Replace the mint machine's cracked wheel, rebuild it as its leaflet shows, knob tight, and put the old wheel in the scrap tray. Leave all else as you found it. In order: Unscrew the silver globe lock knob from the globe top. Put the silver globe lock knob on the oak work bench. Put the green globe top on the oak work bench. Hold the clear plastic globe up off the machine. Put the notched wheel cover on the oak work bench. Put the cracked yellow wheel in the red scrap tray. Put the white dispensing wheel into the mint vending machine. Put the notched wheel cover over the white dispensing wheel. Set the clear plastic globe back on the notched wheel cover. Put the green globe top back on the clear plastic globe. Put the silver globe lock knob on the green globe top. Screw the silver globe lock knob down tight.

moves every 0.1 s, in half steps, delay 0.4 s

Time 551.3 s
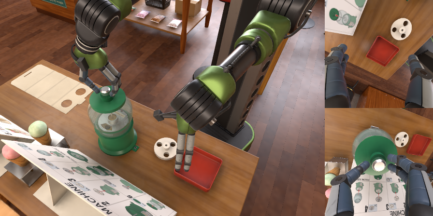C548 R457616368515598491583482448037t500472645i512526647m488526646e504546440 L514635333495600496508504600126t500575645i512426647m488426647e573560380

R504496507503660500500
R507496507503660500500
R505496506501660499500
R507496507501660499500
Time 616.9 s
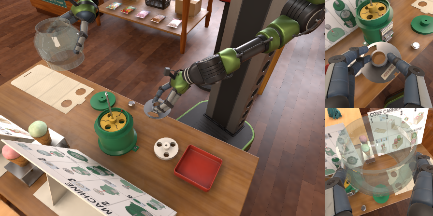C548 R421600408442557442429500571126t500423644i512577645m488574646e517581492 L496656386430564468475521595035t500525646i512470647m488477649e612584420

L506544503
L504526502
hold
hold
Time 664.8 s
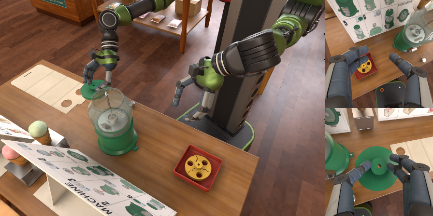C548 R434640407448575459424482563035t500475645i512531647m488524650e520582490 L514616348447579468448500586044t500531645i512470647m488470647e607584416

R544386429500478500500
R550398418500478500500
R557414406500478500500
R563432398500480500500
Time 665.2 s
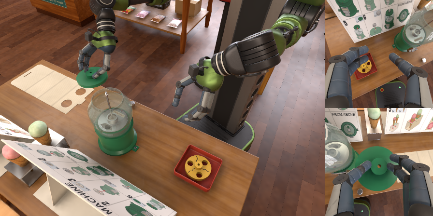C548 R438622400452575454419482555035t500475645i512531647m488524650e519581488 L514616348447579468448500586044t500531645i512470647m488470647e607584416

R568454391500480500500
R568476391500480500500
R560500403500482500500
R548516425500484500500
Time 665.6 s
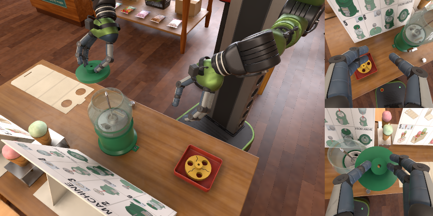C548 R446608386458575449413482546035t500475645i512531647m488524650e516580482 L514616348447579468448500586044t500531645i512470647m488470647e607584416

R530518453
R518512478
hold
R503500500497498500500
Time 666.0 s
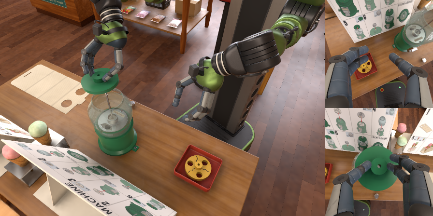C548 R455606370463575446409482537035t500475645i512531647m488524650e514577474 L514616348447579468448500586044t500531645i512470647m488470647e607584416

hold
hold
hold
R504500502503500503500
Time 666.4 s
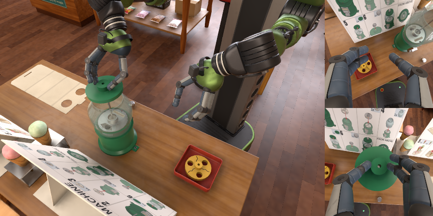C548 R457608367464575445408482535035t500475645i512531647m488524650e513576472 L514616348447579468448500586044t500531645i512470647m488470647e607584417

R504504502505500506500
R504508502
R504510502
R503512503
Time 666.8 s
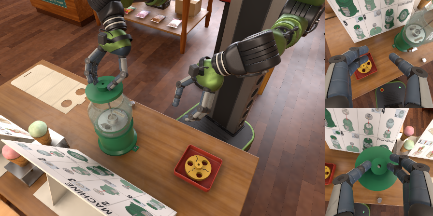C548 R457608367464575444408482535035t500475645i512531647m488524650e513576472 L514616348447579468448500586044t500531645i512470647m488470647e607584416

R503512503
hold
R500504503
hold
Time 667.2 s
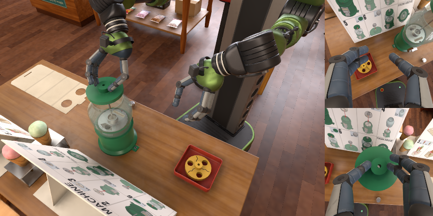C548 R458610367463575446408479534035t500475645i512531647m488524650e514576472 L514616348447579468448500586044t500531645i512470647m488470647e607584416

hold
hold
R501510501
R501520501
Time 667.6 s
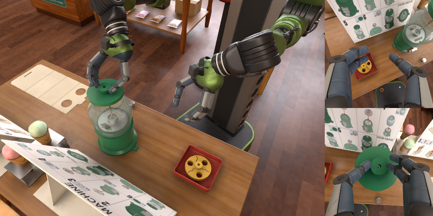C548 R458611367463575446408479534035t500475645i512531647m488524650e514577472 L514616348447579468448500586044t500531645i512470647m488470647e607584416

R503530503
R503530503
R503528503
R501522501
R501516501
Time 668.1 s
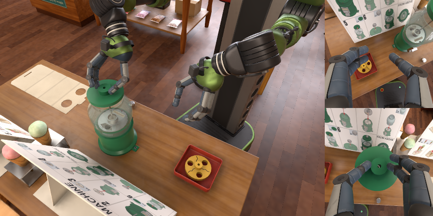C548 R458613367463575446408479534035t500475645i512531647m488524650e514577472 L514616348447579468448500586044t500531645i512470647m488470647e607584416

hold
hold
hold
hold
